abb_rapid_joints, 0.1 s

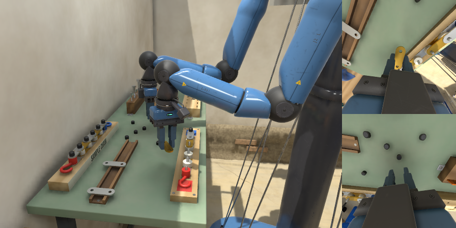R joints -1 10 95 1 -106 -4, 495 -207 68, -1 1 -100, 9 -100 -1, 27. L joints -21 8 101 0 -108 -55, 455 76 79, 1 0 -100, -97 -26 -1, 24. Torso joints 779. Base. Camera 522 777 452, -11 -93 -36, -99 11 1
T_ROB_R: MoveAbsJ [-0.9,10.3,95.2,0.6,-105.9,-4.4], vmax, fine, tool0;
T_ROB_R: g_MoveTo 26.9;
T_ROB_L: MoveAbsJ [-20.6,7.7,100.6,-0.2,-107.8,-54.7], vmax, fine, tool0;
T_ROB_L: g_MoveTo 23.9;
Set_torso [778.8];
Set_base [0.0,0.0,0.0];

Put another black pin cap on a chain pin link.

T_ROB_R: MoveAbsJ [3.7,16.7,84.4,-0.1,-101.1,-14.9], vmax, fine, tool0;
T_ROB_L: MoveAbsJ [-20.8,2.5,106.9,0.0,-109.6,-69.5], vmax, fine, tool0;
T_ROB_L: g_MoveTo 0.0;
Set_base [-0.2,0.1,0.0];
